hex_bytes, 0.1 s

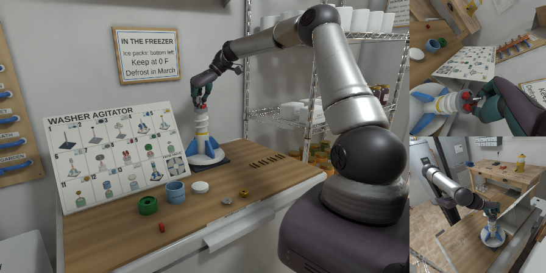R -31 172 917, -22 94 26, -86 -6 -51, 2, tips 16 35 124, 16 59 125, 6 45 62, -10 43 56, -22 42 51. Base. Camera 432, -1 33 95, 100 4 0

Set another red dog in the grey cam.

800800800800800800FFF7F37B38137F9847813800800800800800800800800800800800800
